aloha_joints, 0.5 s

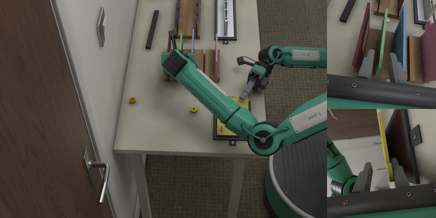R joints -10 -3 -23 119 -134 50 33, 456 74 50, 51 83 -22, -1 -24 -97, 35. L joints 56 13 -49 73 -94 71 -51, 685 -62 126, -1 -78 -62, -100 1 0, 26. Torso joints 602. Base. Camera 605 1166 1345, 8 -62 -78, -100 -6 -5
[0.973, 0.228, -0.849, 1.271, -1.639, 1.240, -0.892, 0.24, -0.183, -0.050, -0.401, 2.080, -2.344, 0.881, 0.582, 0.32, 0.602, 0.000, 0.000, 0.000]

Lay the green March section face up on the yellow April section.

[0.957, 0.157, -0.886, 1.199, -1.675, 1.178, -0.919, 0.03, -0.186, -0.020, -0.378, 2.094, -2.298, 0.883, 0.575, 0.45, 0.602, 0.000, 0.000, 0.000]
